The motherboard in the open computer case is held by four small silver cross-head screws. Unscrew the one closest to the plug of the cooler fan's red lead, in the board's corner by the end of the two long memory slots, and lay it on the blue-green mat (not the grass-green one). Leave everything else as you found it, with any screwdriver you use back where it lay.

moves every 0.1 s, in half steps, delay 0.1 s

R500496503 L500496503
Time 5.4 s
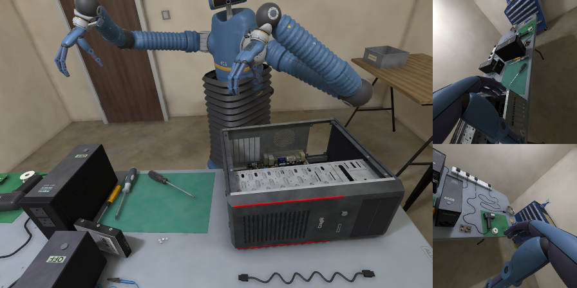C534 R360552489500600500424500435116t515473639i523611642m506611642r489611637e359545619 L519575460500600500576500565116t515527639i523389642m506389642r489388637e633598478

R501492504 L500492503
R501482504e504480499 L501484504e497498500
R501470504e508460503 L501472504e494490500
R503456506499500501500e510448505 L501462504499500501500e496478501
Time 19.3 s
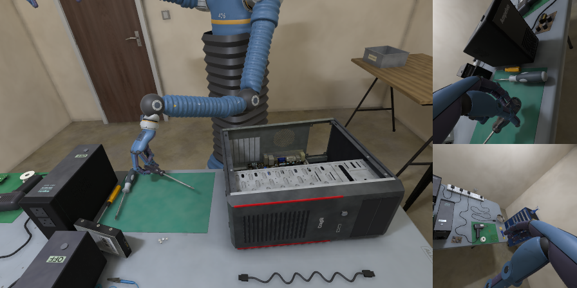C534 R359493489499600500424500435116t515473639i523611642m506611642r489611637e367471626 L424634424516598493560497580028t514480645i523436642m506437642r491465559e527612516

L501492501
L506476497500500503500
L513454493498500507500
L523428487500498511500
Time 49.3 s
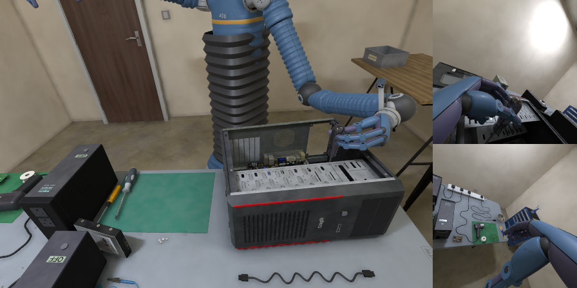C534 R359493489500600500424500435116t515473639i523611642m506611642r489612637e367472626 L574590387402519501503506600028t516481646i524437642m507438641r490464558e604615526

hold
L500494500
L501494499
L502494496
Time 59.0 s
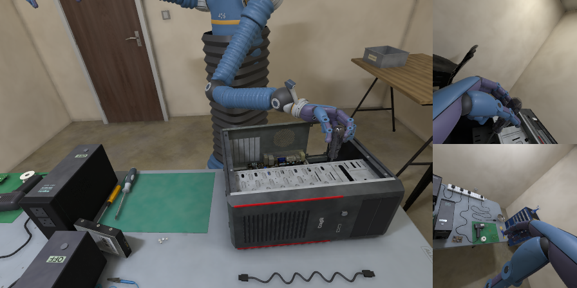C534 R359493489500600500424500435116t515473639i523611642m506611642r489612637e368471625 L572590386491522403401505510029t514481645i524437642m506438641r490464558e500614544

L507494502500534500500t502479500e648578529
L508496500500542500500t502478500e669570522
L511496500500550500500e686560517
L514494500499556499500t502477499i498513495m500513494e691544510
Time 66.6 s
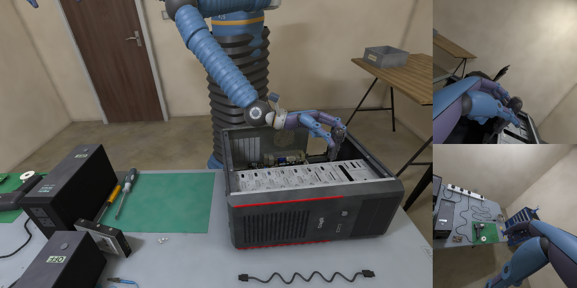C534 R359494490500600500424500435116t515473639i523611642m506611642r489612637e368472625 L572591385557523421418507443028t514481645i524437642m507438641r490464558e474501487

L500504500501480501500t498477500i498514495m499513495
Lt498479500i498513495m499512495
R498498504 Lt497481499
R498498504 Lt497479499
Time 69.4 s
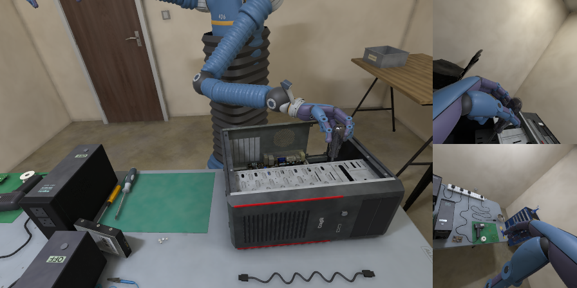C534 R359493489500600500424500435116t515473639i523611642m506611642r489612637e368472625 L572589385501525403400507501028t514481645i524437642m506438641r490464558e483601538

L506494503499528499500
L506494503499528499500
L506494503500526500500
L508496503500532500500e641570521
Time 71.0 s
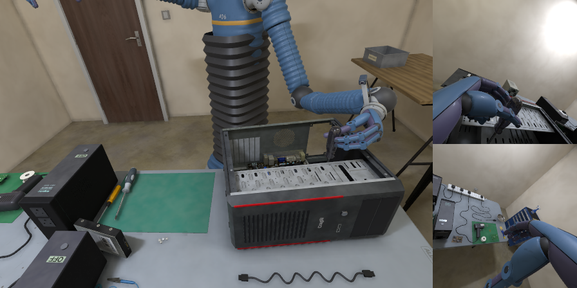C534 R359493489500600500424500435116t515473639i523611642m506611642r489612637e368472625 L572590385403525491493506600028t515481645i523437642m506438641r490464558e602618526

L506490500497514500500
hold
L501492501500500500500
Lt502477500
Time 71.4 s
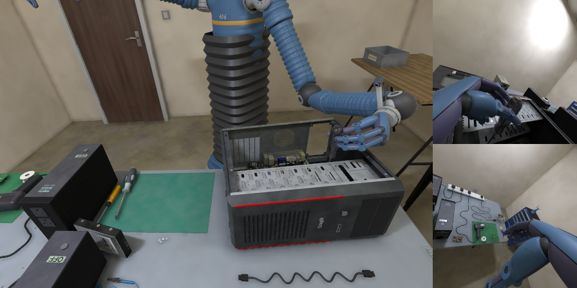C534 R360493489500600500424500435116t515473639i523611642m506611642r489612637e367472626 L573590386403525501503507600028t515481645i523437642m506438641r490464558e604616524

hold
Lt501478500i498513495
L501496499t501477499i498514495
L501496499t502474499i498515494m499513494
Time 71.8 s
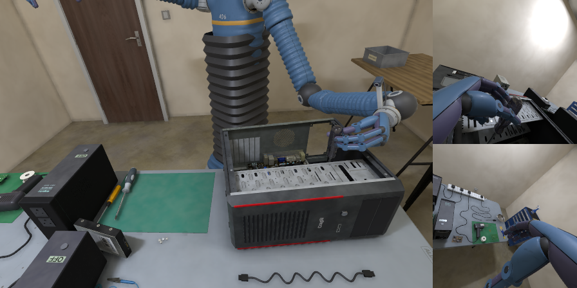C534 R359493489500600500424500435116t515473639i523611642m506611642r489612637e368472625 L573590385403524501503507600028t515481646i523437642m506438641r490464558e604615523

L501494499t502473499m499514494
L501496499
L500498500
hold
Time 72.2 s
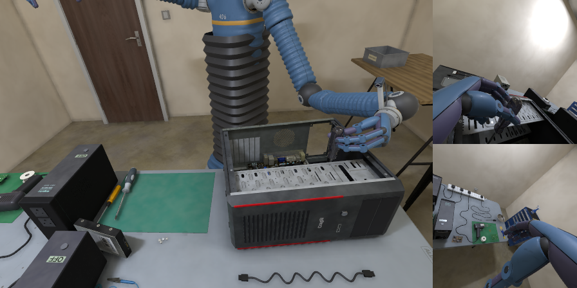C534 R359493489500600500424500435116t515473639i523611642m506611642r489612637e368472625 L573590384403524501503507600027t514480646i524437642m506438641r490464558e604615523

L500500503
L500500503
L500502503
L500504503
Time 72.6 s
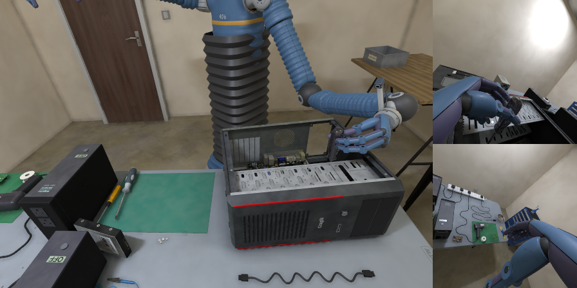C534 R359493490500600500424500435116t515473639i523611642m506611642r489612637e368472625 L573591384403524501503507600027t515480646i524437642m506438641r490464558e603615523

L500504503
hold
hold
L500504506500486500500
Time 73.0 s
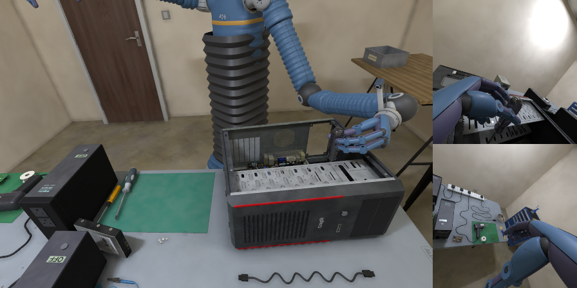C534 R359493490500600500424500435116t515473639i523611642m506611642r489612637e368472625 L573591384403524501503507600027t515480646i524437642m506438641r490464558e603615522

L500504511501470499500
L495504518501452499500
L492504521501438499500t499473498i497516494e431560584
L491504520501432501500e396560579
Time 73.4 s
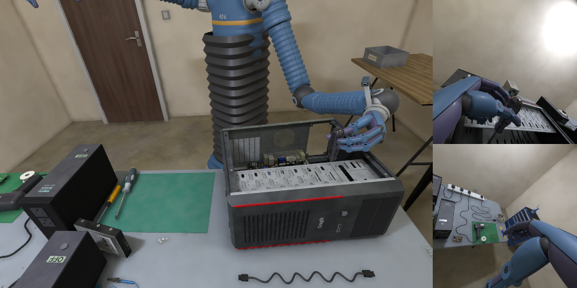C534 R359493490500600500424500435116t515473639i523611642m506611642r489612637e368472625 L573591385408525470471507595027t516480646i524437642m506438641r490464558e595624536

L491504517501432501500e357554563
L490504515500432500500e315540542
L488504514500432500500t501474498
L487504512501434501500e276496516
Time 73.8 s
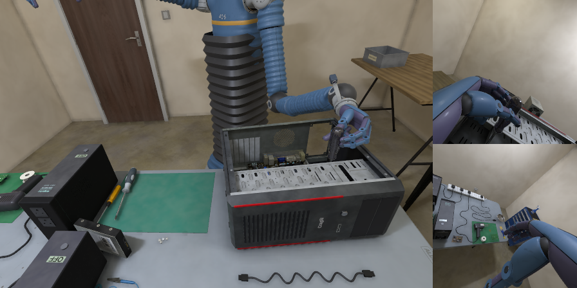C534 R359493489500600500424500435116t515473639i523611642m506611642r489612637e368472625 L573591385433524430429508570028t515480646i524437642m506438641r490464558e559633546

L487504509501436501500e293476511
L488504508503438500500t500476499i498515494m500513494e305458502
L489504505503442500500t500478500i498514495e308440491
R503496503 L490504504501446501500t500479500i498513495m500512495e308420480
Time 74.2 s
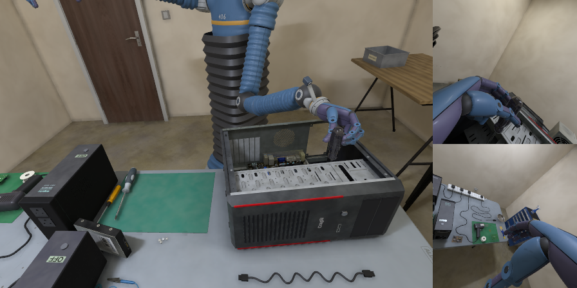C534 R359493490500600500424500435116t515473639i523611642m506611642r489612637e368472625 L573591386469525408406507533028t515481645i524437642m507438641r490464558e520625546

L489504502500456500500t500480500e334414475
L490504501501468499500e375424478
L496504501503476500500t500478499e404432477
L499502501501478501500e414432476
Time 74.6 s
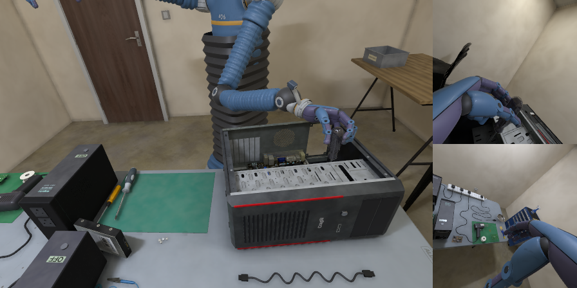C534 R359493490500600500424500435116t515473639i523611642m506611642r489612637e368472625 L572591386493524403401507509028t515481645i524437642m507438641r490464558e494611542

L500502503500480500500e403412467
L499502501500480500500
R500498503 L499502501501478501500
L499500501501480501500
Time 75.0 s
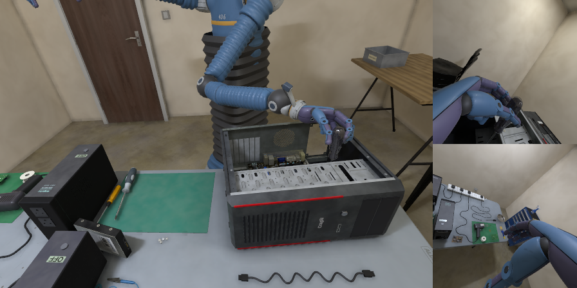C534 R359493490500600500424500435116t515473639i523611642m506611642r489612637e368472625 L573591386507524403400507495028t515481645i524437642m507438641r490464558e474591534

R500496503 L516494502499482499500t500479500m499511495
L525494504500484497500
L513496505501488499500e446298402
L484502504501494501500e459284407
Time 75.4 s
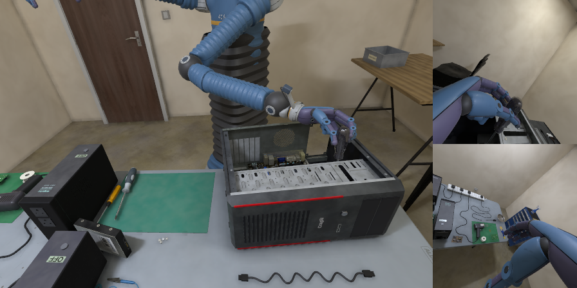C534 R359493489500600500424500435116t515473639i523611642m506611642r489612637e368472625 L576591385518524404402508484028t514481645i524437642m506438641r490464558e461560519

L470500500501498504500t502477499i498513495m500512494e478318427
L480494502500496503500e497376448
L497494503501494501500e507426463
L503496503503492500500e508444471
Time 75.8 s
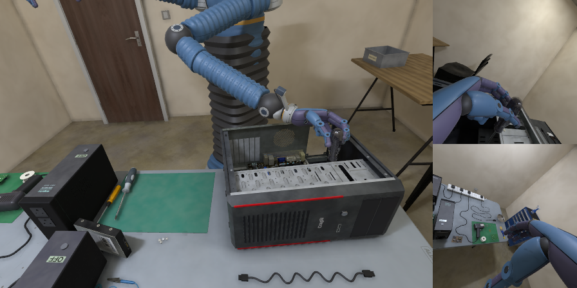C534 R359493490500600500424500435116t515473639i523611642m506611642r489612637e368472625 L571592385520524405402507481028t514481645i524437641m507438641r490464558e458533508

L504496504503492500500
L501498504500492500500t503478500m499512495
R501496504 L499496501499492501500e512456475
L500496503500492500500t502480500i498512496m499511495e512462478
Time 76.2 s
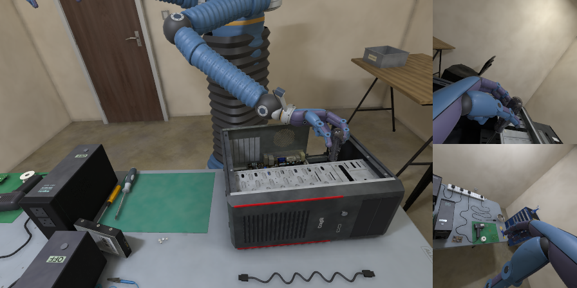C534 R359493489500600500424500435116t515473639i523611642m506611642r489612637e368472625 L572592385526525406403507475028t514481645i524437641m506438641r490464558e460523504

L501496504500492500500
L500496503500492500500
L499496501500492500500
L499496501500492500500e513474482
